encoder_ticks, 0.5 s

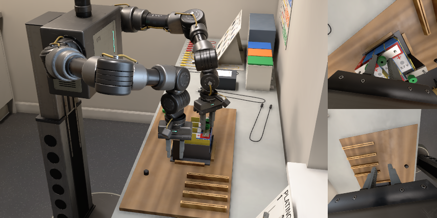R joints 106 40 -116 110 -71 6 59, 497 -294 188, 0 0 -100, -99 -16 0, 31. L joints 95 -4 -111 72 -71 12 -54, 554 1 142, 0 0 -100, -66 -75 0, 31. Torso joints 767. Base. Camera 798 -1446 1009, -25 84 -48, 96 28 -1
3254,2498,726,3296,1238,2118,2721,31,3131,1998,782,2864,1245,2180,1435,31,767,0,0,2048

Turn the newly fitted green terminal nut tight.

3257,2498,727,3296,1236,2121,2722,31,3132,2001,787,2867,1238,2176,2186,31,765,0,0,2048
